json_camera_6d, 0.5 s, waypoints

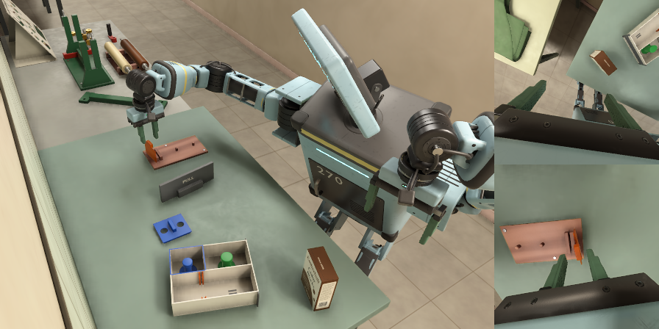R -336 -94 1363, -4 76 65, -78 39 -50, 38. L 297 112 791, -4 77 64, -72 -46 51, 110. Base. Camera 1843, 4 -77 -64
{"right": {"position": [-0.336, -0.094, 1.363], "rotation": [0.630, 0.519, -0.577, -0.775, 0.386, -0.499], "gripper": 0.038}, "left": {"position": [0.297, 0.112, 0.791], "rotation": [-0.688, 0.441, -0.576, -0.724, -0.464, 0.510], "gripper": 0.110}, "base": [0.000, 0.000, 0.000]}

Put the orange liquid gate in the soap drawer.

{"right": {"position": [-0.339, -0.076, 1.376], "rotation": [0.631, 0.520, -0.576, -0.775, 0.380, -0.506], "gripper": 0.038}, "left": {"position": [0.297, 0.112, 0.791], "rotation": [-0.688, 0.441, -0.576, -0.724, -0.464, 0.510], "gripper": 0.110}, "base": [0.000, 0.000, 0.000]}
